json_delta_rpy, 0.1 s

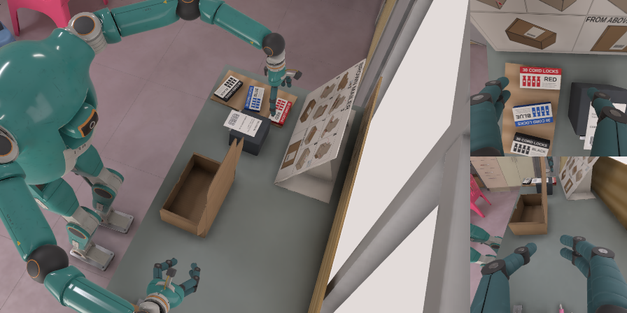R 609 -286 183, 2 83 -56, 100 -2 0, 36, tips 0 -28 146, 12 26 146, -12 26 146. L 659 414 118, 23 0 -97, -2 -100 -1, 123, tips 0 71 146, 12 -70 147, -12 -70 147. Base. Camera 813 -632 1358, -14 52 -84, 93 36 6

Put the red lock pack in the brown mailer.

{"left": {"position": {"x": 1.2, "y": 2.9, "z": -17.7}}}
